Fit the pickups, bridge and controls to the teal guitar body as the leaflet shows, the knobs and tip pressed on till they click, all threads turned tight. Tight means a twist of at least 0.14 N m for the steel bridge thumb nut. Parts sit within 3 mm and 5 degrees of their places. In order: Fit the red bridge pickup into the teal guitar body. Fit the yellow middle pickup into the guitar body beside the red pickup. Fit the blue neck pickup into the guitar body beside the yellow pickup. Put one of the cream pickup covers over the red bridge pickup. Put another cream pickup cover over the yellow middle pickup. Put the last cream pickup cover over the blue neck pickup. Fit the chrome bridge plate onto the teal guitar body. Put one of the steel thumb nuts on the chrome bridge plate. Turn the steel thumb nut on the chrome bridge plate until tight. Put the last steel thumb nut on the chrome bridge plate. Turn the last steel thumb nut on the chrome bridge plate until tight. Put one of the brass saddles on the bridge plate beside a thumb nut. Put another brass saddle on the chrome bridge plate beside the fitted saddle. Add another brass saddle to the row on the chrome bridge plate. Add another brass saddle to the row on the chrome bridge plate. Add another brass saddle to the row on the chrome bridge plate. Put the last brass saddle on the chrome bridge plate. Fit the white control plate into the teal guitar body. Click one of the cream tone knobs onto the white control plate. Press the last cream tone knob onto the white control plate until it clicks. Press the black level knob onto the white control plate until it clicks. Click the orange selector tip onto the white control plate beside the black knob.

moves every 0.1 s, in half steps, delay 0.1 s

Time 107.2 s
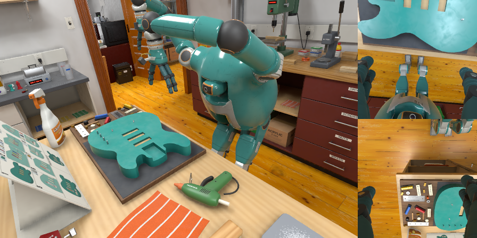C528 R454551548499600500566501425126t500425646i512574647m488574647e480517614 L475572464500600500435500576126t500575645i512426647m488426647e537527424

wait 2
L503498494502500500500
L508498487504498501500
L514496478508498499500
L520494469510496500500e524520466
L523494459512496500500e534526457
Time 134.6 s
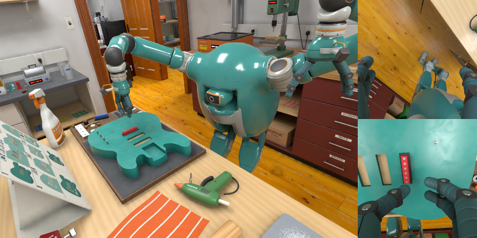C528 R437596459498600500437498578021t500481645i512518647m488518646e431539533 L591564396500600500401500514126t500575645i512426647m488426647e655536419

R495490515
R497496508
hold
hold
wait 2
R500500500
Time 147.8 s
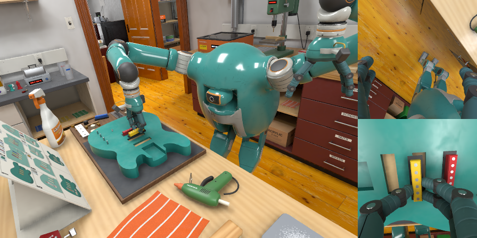C528 R449608443497600502437496578009t500487645i512513647m488513646e427543511 L591564395500600500401500514126t500575645i512426647m488426647e655536419

hold
hold
R499500504
R495502505498502502500
R493504507
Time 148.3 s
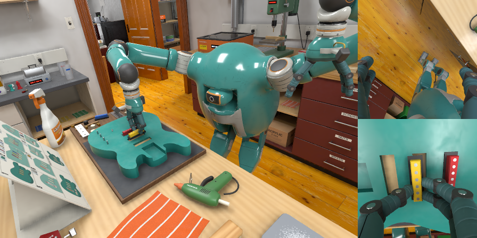C528 R449609443497600501438497578009t500487645i512513647m488513646e426543511 L591564395500600500401500514126t500575645i512426647m488426647e655536419

R495506505
R497506504500500502500
R498506502
R500506500
R500506500
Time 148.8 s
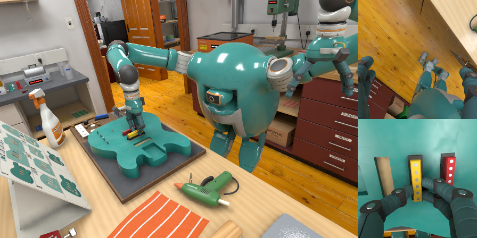C528 R447610444495600501438497579009t500487645i512513647m488513646e426543513 L591564395500600500401500514126t500575645i512426647m488426647e655536419

R500506500
R500508500
R500508500
R500506500
R500504500
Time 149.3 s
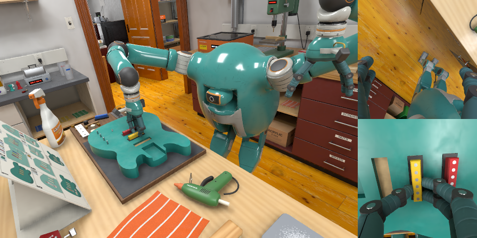C528 R447612444495600501438497579009t500487645i512513647m488513646e426544513 L591564395500600500401500514126t500575645i512426647m488426647e655536419

R500504500
hold
hold
R500500500
hold
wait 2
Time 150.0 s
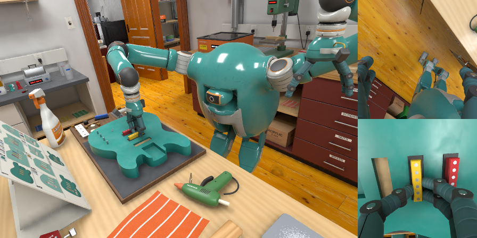C528 R447612444495600501438497579009t500487645i512513647m488513646e426544513 L591564395500600500401500514126t500575645i512426647m488426647e655536419

Rt500507497i500493497m500494497
Rt500503499i500497499m500498499
Rt500499500i500501500m500501500
Rt500498500i500502500m500502500
Rt500497500i500503500m500503500
Rt500496500i500503500m500504500
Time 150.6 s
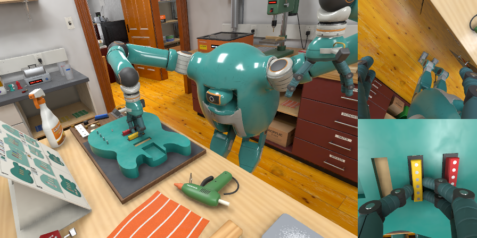C528 R447612444495600501438497579013t500485645i512515647m488515646e426544513 L591564395500600500401500514126t500575645i512426647m488426647e655536419

Rt500496500i500503500m500503500
Rt500496500
hold
R500492500
R498480502
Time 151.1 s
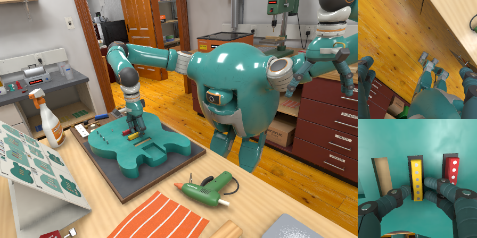C528 R447612444495600501438497579021t500481645i512518647m488519646e426544513 L591564395500600500401500514126t500575645i512426647m488426647e655536419

R485468518500502500500i500501500
R468464535t500499501i500502500m500501501
R447472558500506500500
R433484574500510498500m500501500
R425494582500514498500t500499500
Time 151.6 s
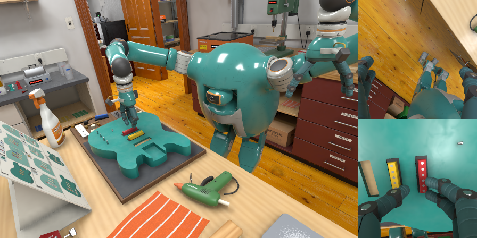C528 R439605454495600500441497581023t500480645i512520647m488520647e425543522 L591564395500600500401500514126t500575645i512426647m488426647e655536419

R423498584500516498500
R423500584500516498500e509504587
R425500584502516498500
R425500584502516500500
R425500584500516500500
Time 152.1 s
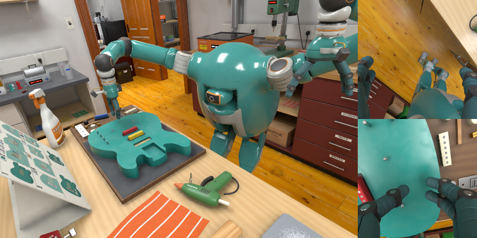C528 R417604476498600501454498589024t500479645i512520647m488520646e426545547 L591564395500600500401500514126t500575645i512426647m488426647e655536419

R423500584500516498500
R423500582502516498500
R425502582502516500500
R427506581500516500500
R434514574500514500500
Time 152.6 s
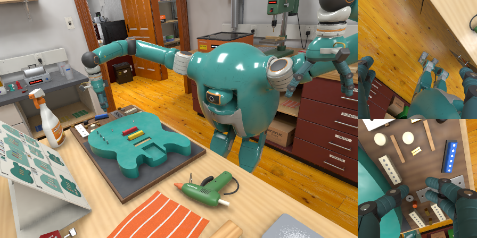C528 R396605499499600501468499595024t500479645i512520647m488520646e430548563 L591564395500600500401500514126t500575645i512426647m488426647e655536419

R445526562500510500500
R460536544500506500500
R475540526500504500500
R490534512
R497524506
